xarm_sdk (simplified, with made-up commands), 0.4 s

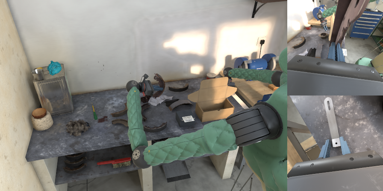R 918 -422 15, -37 18 -91, 44 90 0, 30. L 821 269 334, -6 -96 -28, -98 11 -16, 3. Base. Camera -414 845 1209, 78 -28 -57, -36 -93 -4
right.set_servo_cartesian([918.2, -421.6, 15.1, -180.0, -24.4, 153.6])
right.set_gripper_position(231)
left.set_servo_cartesian([820.8, 268.9, 333.6, -150.0, -71.5, -125.0])
left.set_gripper_position(24)
base.move(0.0, 0.0, 0.0)

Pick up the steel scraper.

right.set_servo_cartesian([913.1, -426.7, 25.1, -179.8, -24.5, 153.6])
right.set_gripper_position(11)
left.set_servo_cartesian([821.5, 269.2, 333.8, -150.1, -71.6, -124.9])
left.set_gripper_position(0)
